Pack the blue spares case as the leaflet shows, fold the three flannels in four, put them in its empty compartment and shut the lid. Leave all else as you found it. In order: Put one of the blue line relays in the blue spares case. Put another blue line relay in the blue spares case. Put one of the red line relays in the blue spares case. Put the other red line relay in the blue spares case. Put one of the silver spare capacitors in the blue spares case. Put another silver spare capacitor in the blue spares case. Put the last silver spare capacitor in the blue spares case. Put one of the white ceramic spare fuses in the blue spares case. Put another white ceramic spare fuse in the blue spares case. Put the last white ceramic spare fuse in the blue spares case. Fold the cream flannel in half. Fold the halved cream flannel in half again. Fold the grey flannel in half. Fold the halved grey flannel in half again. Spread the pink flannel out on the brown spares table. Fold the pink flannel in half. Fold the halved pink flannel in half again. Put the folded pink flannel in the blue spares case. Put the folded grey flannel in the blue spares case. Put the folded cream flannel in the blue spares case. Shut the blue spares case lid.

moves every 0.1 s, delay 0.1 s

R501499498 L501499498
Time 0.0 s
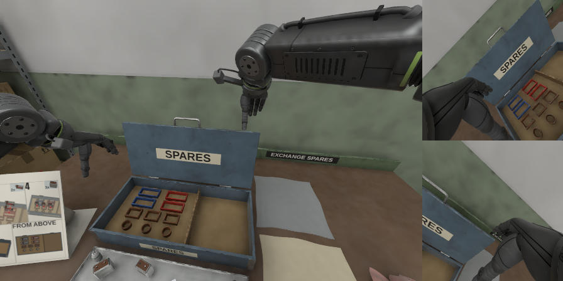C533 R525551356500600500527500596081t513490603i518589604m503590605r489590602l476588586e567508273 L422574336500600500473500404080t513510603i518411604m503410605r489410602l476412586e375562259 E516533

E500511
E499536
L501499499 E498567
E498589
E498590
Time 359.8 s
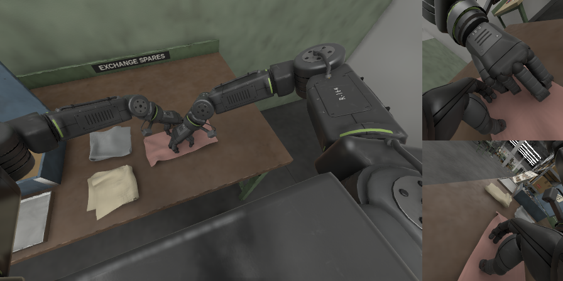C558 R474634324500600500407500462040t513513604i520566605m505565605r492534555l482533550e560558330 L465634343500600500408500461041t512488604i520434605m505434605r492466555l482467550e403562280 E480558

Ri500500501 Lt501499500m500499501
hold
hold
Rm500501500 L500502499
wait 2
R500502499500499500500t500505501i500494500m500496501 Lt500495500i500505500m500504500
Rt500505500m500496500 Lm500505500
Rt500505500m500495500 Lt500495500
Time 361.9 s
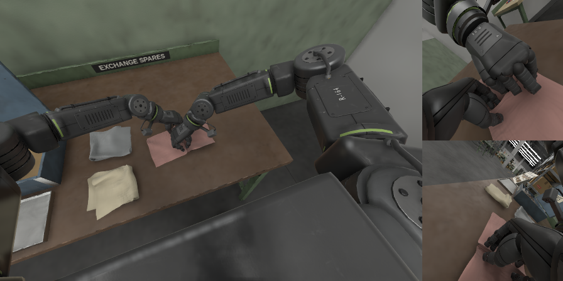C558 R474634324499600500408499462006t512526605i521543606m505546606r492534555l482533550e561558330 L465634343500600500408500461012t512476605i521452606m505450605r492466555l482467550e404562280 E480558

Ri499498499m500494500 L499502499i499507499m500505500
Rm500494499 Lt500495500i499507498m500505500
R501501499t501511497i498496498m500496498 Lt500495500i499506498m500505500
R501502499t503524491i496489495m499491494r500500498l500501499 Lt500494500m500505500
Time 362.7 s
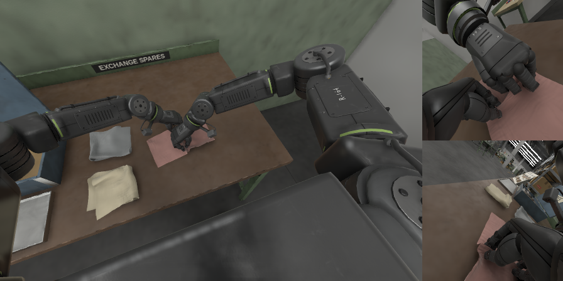C558 R474634324499600500408499462000t511529605i520541605m505543605r492534553l483533548e561558330 L465634343500600500408500461000t513469605i521458605m506458605r492466554l482467549e403562280 E480558

R500502500t507537479r500500498l500500498 L499502499l501500498
R501502499r500500498l500500498 Lr500500498l501499498
Rr500500498 Lr500500498
Rt507537479m497482489r500500498l500500498 Lr500500498l500500498
Rr500500498l500501498 L499503499r500500498l500500498
R501503499 Lr500500498
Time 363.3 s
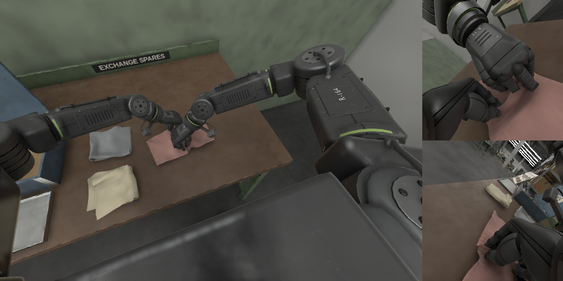C558 R474634324499600500408499462000t510529605i520540605m506543605r492534549l482533545e561558330 L465634343500600500408500461000t513469605i521459605m506458606r492466551l482466546e403562280 E480558

Rr500501499 L499502499r500499498l500500498
R500502499l500501499 Lr500499498
Ll500499498
Rr499501499 L499503499r500499499
hold
Lr500499499
Rr500501499
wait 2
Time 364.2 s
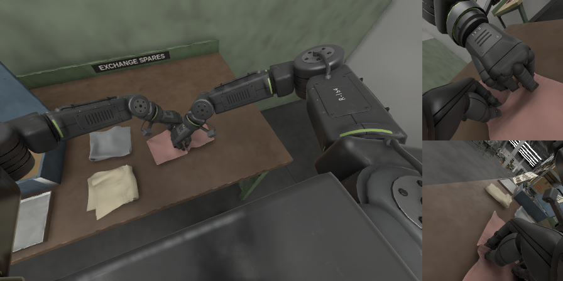C558 R473634324499600500408499462000t510529605i520540605m506543606r492536547l482535543e560558330 L465634343500600500408500461000t513468605i521459605m506458605r492464547l482465543e403562280 E480558

R501499499 L499499499
R501495499 L499495499
R501488499 L499488499
R500482499i493482490m497481488 L499482499
R500476498500501499500 L500476498
R500474499 L500474498501501500500
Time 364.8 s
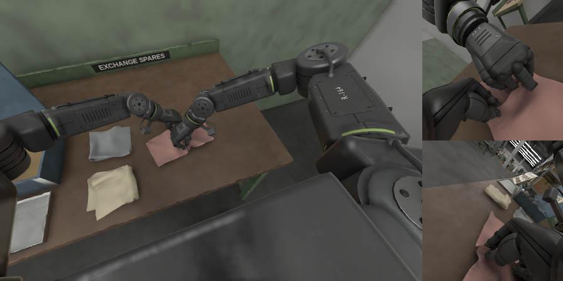C558 R474631324499600500408499461000t510529605i520540605m506543606r492536547l482535543e562556329 L465631342500600500408500461000t512468605i521459605m506458606r492464547l482465543e403560279 E480558

R500472499 L500472499
R500472499t507538479 L500472499
R501472499e503483499 L501471499e499481501
R502472499e504484499 L503472499e500483501
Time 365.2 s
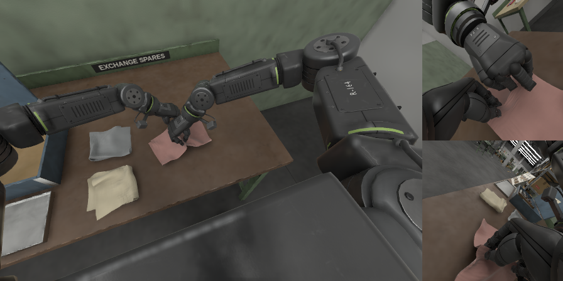C558 R474623324500600500407500462000t510529605i520540605m506543606r492536547l482535543e563552329 L465623342500600501408500462000t512468605i521459605m506458606r492464547l482465543e401556278 E480558

R503472500500501500500 L504472500500501501500e502483503
R504472500500502500500 L505472501500502500500
R504472500 L506472501
R504472500500502500500 L506472501500503500500
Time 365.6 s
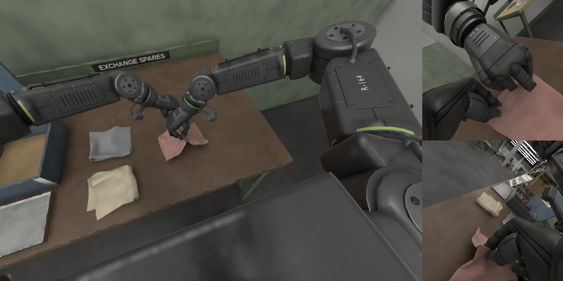C558 R475612324500600500407500463000t510530605i520540605m506543606r492536547l482535543e566545329 L466612342500600500407500463000t512468605i521460605m506458606r492464547l482465543e401549278 E480558

R504472500500502500500 L507472501
R504473500 L507473501500502500500
R503475500500502500500 L506476501500502500500
R503479500e502489498 L505479501
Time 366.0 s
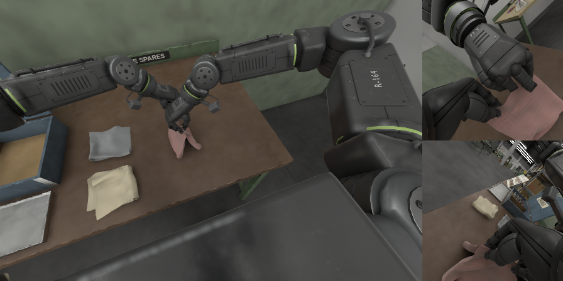C558 R476604325500600500406500465000t510530605i520540605m506543606r492536547l482535543e568542328 L468604343500600500406500465000t512468605i521460605m506458606r492464547l482465543e402546279 E480558

R502484499 L504484500
R502488499500501500500 L503487500500501500500
R501493499
hold
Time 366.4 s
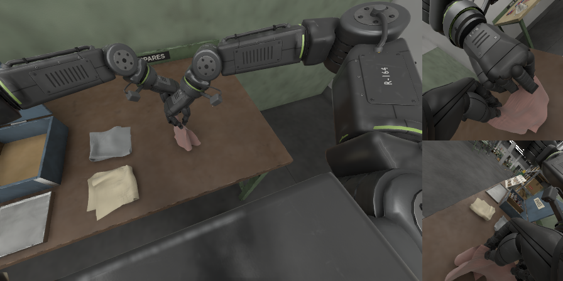C558 R476599325500600500406500466000t510530605i520540605m506543606r492536547l482535543e569539327 L470599343500600500406500466000t512468605i521460605m506458606r492464547l482465543e403544280 E480558

R500498499
hold
hold
L500499499
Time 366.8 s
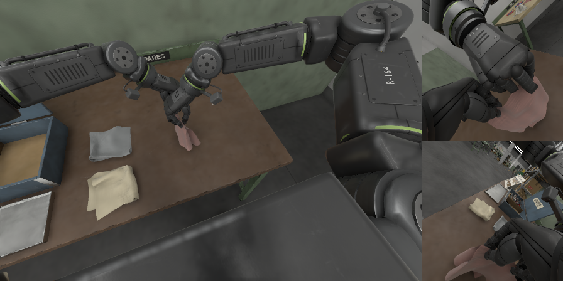C558 R477598325500600500406500467000t510530605i520540605m506543606r492536547l482535543e570539327 L470598344500600500406500467000t512468605i521460605m506458606r492464547l482465543e403544280 E480558

hold
hold
hold
hold
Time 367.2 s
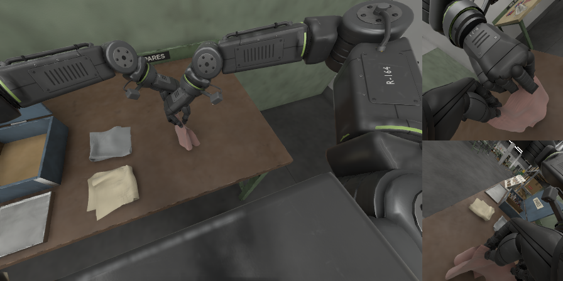C558 R477598325500600500406500467000t510530605i520540605m506543606r492536547l482535543e570539327 L470598344500600500406500467000t512468605i521460605m506458606r492464547l482465543e403544280 E480558

hold
R498501497500500499500 L497501498
R495503497 L495503497
R491506495 L490506496500500499500
R488508494501500498500 L487508495501500498500
